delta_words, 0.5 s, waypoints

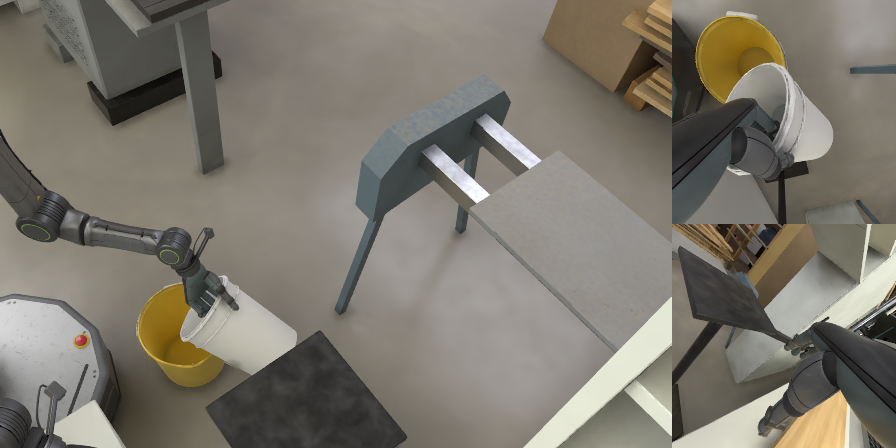R -210 1062 225, 31 93 -22, 93 -34 -14, 114, tips 18 -13 147, 25 124 148, 5 125 149, -15 125 145, -33 123 122. L -176 1629 852, 78 41 -47, 35 -91 -21, 0, tips 18 -47 147, 26 -63 149, 6 -62 149, -15 -61 144, -33 -72 129. Camera 2131, 5 82 57, 100 -6 0

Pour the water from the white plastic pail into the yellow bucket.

R right 0 L left 19 down 7 away 27 tipnear 6 tipright 10 open 1t498473488i498519491m500512493r501503499l500501500
